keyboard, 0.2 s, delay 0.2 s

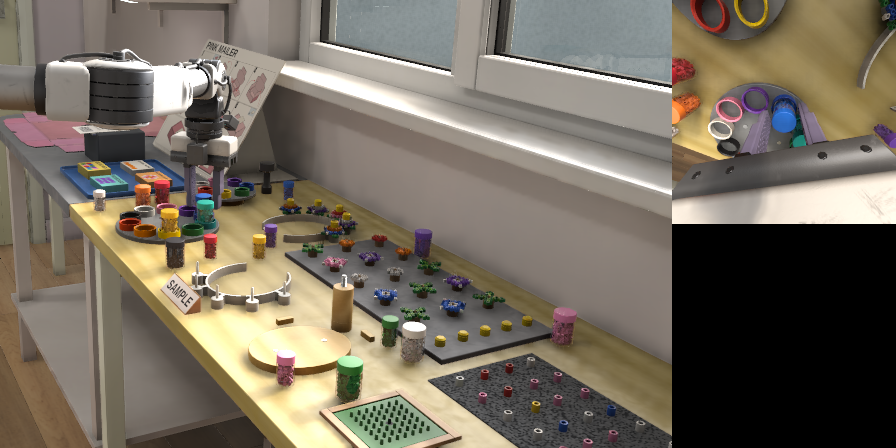R -220 444 1478, 0 100 0, 97 0 -22, 39. Base. Camera 488, 2 31 95, 100 -5 0

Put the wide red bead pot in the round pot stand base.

> a1 r21 w2
